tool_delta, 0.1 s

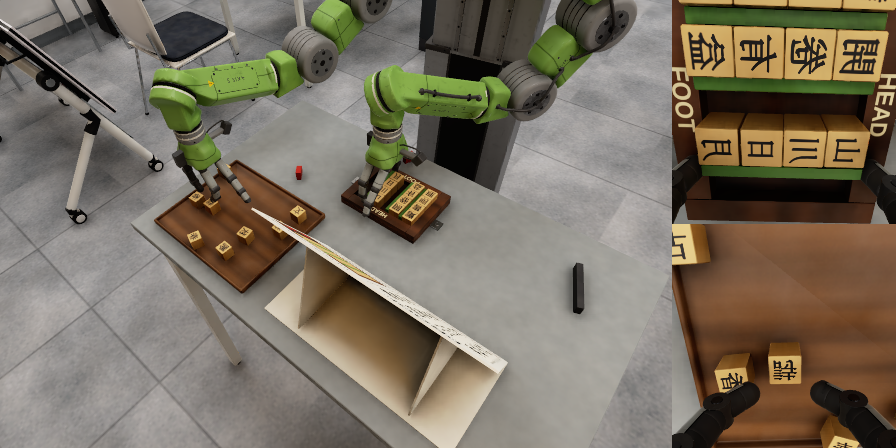R -328 713 712, 0 100 0, 75 0 -67, 126, tips 18 -100 131, 18 104 128, -18 25 146, -18 -24 147. L 68 741 717, 1 100 -1, -65 0 -76, 126, tips 18 99 131, 18 -103 128, -18 -59 147, -18 58 146. Base. Camera 782, -5 77 64, 100 6 0

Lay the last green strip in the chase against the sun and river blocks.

R500500500t500500500i500500500m500500500r500500500 L510500501t500500500i500500500m500509501r500496500 B500500500
